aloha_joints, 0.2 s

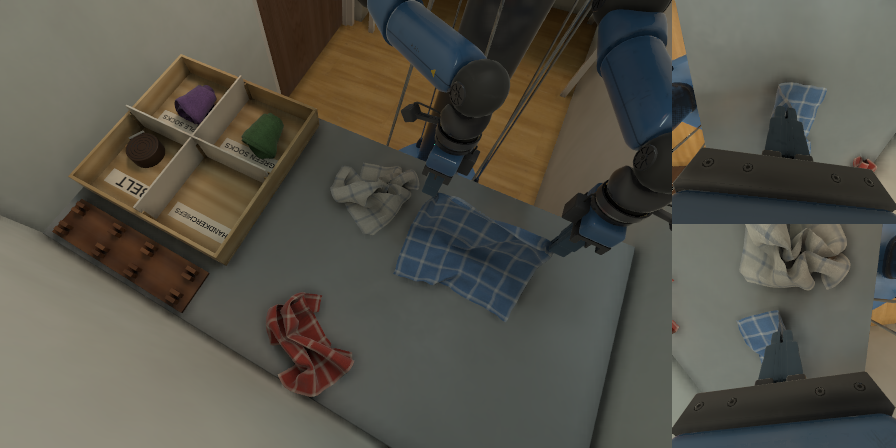R joints -52 -6 109 -8 -96 -39, 315 34 144, 18 0 -98, -98 0 -18, 2. L joints 19 -24 123 3 -90 -109, 316 283 144, 18 0 -98, 98 -1 18, 2. Torso joints 791. Base. Camera 665 47 731, -31 -22 -93, -49 87 -4
[0.328, -0.413, 2.148, 0.056, -1.568, -1.905, 0.02, -0.911, -0.106, 1.895, -0.148, -1.678, -0.682, 0.02, 0.791, 0.000, 0.000, 0.000]

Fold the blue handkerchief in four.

[0.336, -0.430, 2.140, 0.056, -1.547, -1.914, 0.00, -0.918, -0.118, 1.889, -0.134, -1.663, -0.671, 0.05, 0.791, 0.000, 0.000, 0.000]
